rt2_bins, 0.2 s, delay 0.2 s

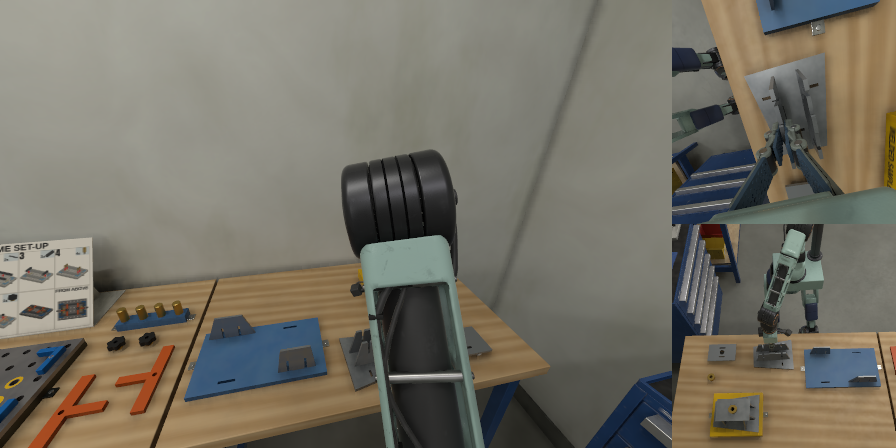R 446 -138 944, -3 -1 -100, 100 0 -3, 5. Base. Camera 10 112 1511, 88 -23 -41, -25 -97 0

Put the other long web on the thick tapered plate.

0 129 128 128 128 128 128 255 128 128 128
